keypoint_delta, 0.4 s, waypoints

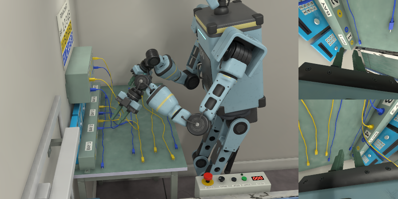R -108 827 1817, -56 81 19, -71 -35 -61, 26. L -164 810 1387, -60 73 -32, 77 41 -49, 26. Base. Camera 982, -1 46 89, 100 2 0

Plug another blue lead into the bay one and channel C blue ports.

R374545552568510529548522559 L431554462588517480570531445
